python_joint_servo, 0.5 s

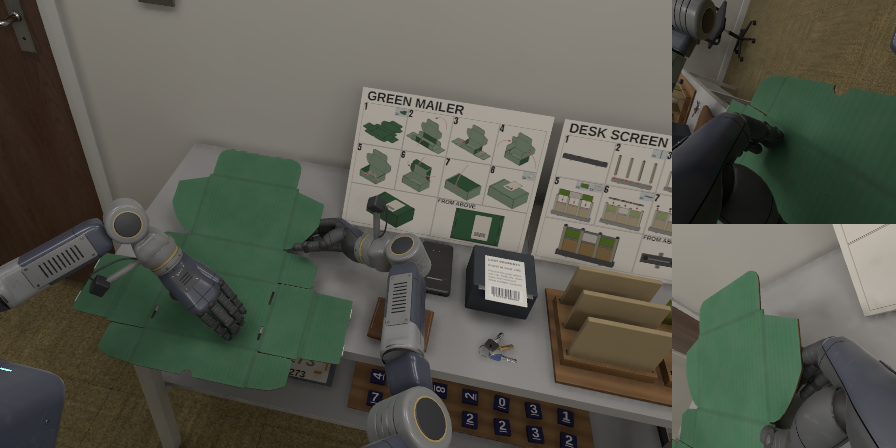R joints 34 73 -60 38 118 -64 19, 695 -168 816, -12 95 -29, 96 4 -27, 42, tips 15 18 124, 21 77 125, 4 75 125, -12 75 122, -28 78 109. L joints 19 79 -71 71 102 -78 -80, 520 -23 765, 29 -13 -95, 53 85 4, 96, tips 15 13 122, 21 -105 124, 4 -106 126, -13 -106 122, -28 -104 102. Torso joints 341. Base. Camera -58 -279 1568, 73 4 -68, 12 -99 6
right.servo_j([0.591, 1.273, -1.049, 0.667, 2.064, -1.116, 0.336])
right.gripper.move(0.042)
right.move_thumb(0.015, 0.018, 0.124)
right.move_index(0.021, 0.077, 0.125)
right.move_middle(0.004, 0.075, 0.125)
right.move_ring(-0.012, 0.075, 0.122)
right.move_little(-0.028, 0.078, 0.109)
left.servo_j([0.330, 1.372, -1.242, 1.240, 1.777, -1.363, -1.397])
left.gripper.move(0.096)
left.move_thumb(0.015, 0.013, 0.122)
left.move_index(0.021, -0.105, 0.124)
left.move_middle(0.004, -0.106, 0.126)
left.move_ring(-0.013, -0.106, 0.122)
left.move_little(-0.028, -0.104, 0.102)
torso.move(0.341)
base.move(0.000, 0.000, 0.000)

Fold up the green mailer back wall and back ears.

right.servo_j([0.596, 1.247, -0.990, 0.734, 2.121, -1.209, 0.000])
right.gripper.move(0.041)
right.move_thumb(0.015, 0.019, 0.124)
right.move_index(0.021, 0.074, 0.126)
right.move_little(-0.027, 0.077, 0.109)
left.servo_j([0.335, 1.323, -1.214, 1.189, 1.821, -1.379, -1.456])
left.gripper.move(0.090)
left.move_thumb(0.017, 0.008, 0.124)
left.move_index(0.022, -0.106, 0.124)
left.move_middle(0.004, -0.107, 0.126)
left.move_ring(-0.012, -0.106, 0.122)
left.move_little(-0.028, -0.104, 0.103)
